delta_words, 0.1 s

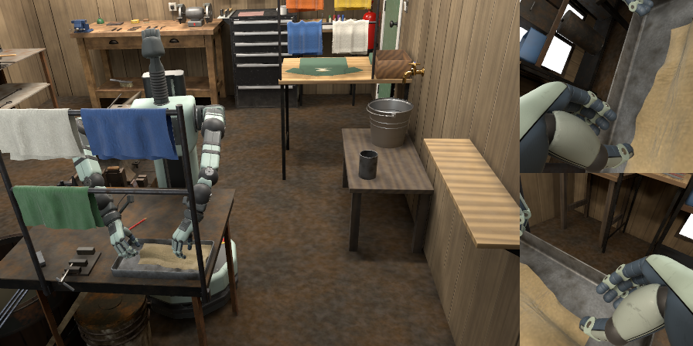R -464 935 1227, 58 81 3, 0 3 -100, 29, tips 12 19 105, 17 60 105, 3 61 105, -11 61 102. L -293 932 1202, 3 100 1, 64 -3 77, 29, tips 13 -18 105, 18 -60 105, 3 -60 106, -10 -61 102. Base. Camera 1724, -2 47 88, 100 4 0

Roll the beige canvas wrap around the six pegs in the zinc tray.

R right 9 down 4 near 1 tipnear 4 ccw 1 tipleft 6 open 1t500500500i500500500m500500500r500500500 L right 4 down 4 tipnear 3 ccw 4 tipleft 2 open 1t500499500i500500500m500500500r500500500
